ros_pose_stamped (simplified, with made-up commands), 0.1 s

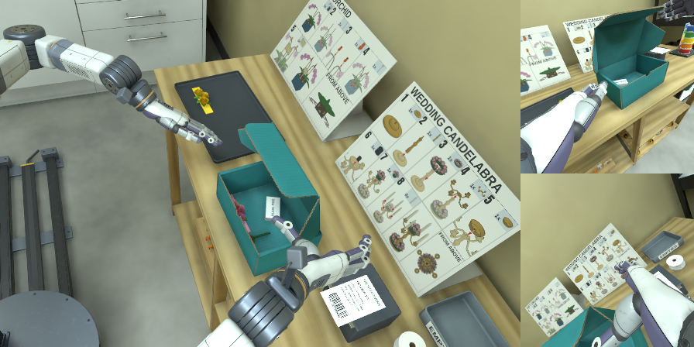R 746 -79 1082, 17 96 -23, 96 -21 -17, 96, tips 15 -36 106, 21 130 107, 4 131 108, -13 130 104, -31 125 83. L 494 247 912, 8 -49 -87, -100 0 -9, 30, tips 55 -104 74, 26 -143 97, 4 -153 102, -18 -145 97, -40 -123 85. Base. Camera 513 -462 1718, 17 61 -77, 98 -13 11
right_pose: {position: {x: 0.7465, y: -0.0789, z: 1.0825}, orientation: {x: -0.642, y: -0.450, z: -0.438, w: 0.440}}
right_gripper: {position: 0.0960}
right_thumb: {thumb_x: 0.0151, thumb_y: -0.0362, thumb_z: 0.1064}
right_index: {index_x: 0.0209, index_y: 0.1298, index_z: 0.1066}
right_middle: {middle_x: 0.0043, middle_y: 0.1306, middle_z: 0.1081}
right_ring: {ring_x: -0.0126, ring_y: 0.1304, ring_z: 0.1043}
right_little: {little_x: -0.0307, little_y: 0.1252, little_z: 0.0832}
left_pose: {position: {x: 0.4940, y: 0.2467, z: 0.9124}, orientation: {x: 0.676, y: -0.691, z: 0.210, w: 0.148}}
left_gripper: {position: 0.0296}
left_thumb: {thumb_x: 0.0552, thumb_y: -0.1038, thumb_z: 0.0742}
left_index: {index_x: 0.0263, index_y: -0.1432, index_z: 0.0968}
left_middle: {middle_x: 0.0043, middle_y: -0.1535, middle_z: 0.1020}
left_ring: {ring_x: -0.0177, ring_y: -0.1449, ring_z: 0.0970}
left_little: {little_x: -0.0401, little_y: -0.1225, little_z: 0.0855}
base: {forward: 0.0000, left: 0.0000, turn_left: 0.000}

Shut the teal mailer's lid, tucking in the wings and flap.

right_pose: {position: {x: 0.7597, y: -0.0745, z: 1.0598}, orientation: {x: -0.626, y: -0.389, z: -0.485, w: 0.471}}
right_thumb: {thumb_x: 0.0150, thumb_y: -0.0363, thumb_z: 0.1063}
right_index: {index_x: 0.0208, index_y: 0.1299, index_z: 0.1065}
right_middle: {middle_x: 0.0044, middle_y: 0.1306, middle_z: 0.1080}
right_ring: {ring_x: -0.0126, ring_y: 0.1305, ring_z: 0.1042}
right_little: {little_x: -0.0304, little_y: 0.1253, little_z: 0.0831}
left_pose: {position: {x: 0.5105, y: 0.2441, z: 0.9233}, orientation: {x: 0.716, y: -0.629, z: 0.247, w: 0.174}}
left_thumb: {thumb_x: 0.0558, thumb_y: -0.1033, thumb_z: 0.0743}
left_middle: {middle_x: 0.0043, middle_y: -0.1537, middle_z: 0.1015}
left_little: {little_x: -0.0399, little_y: -0.1232, little_z: 0.0850}
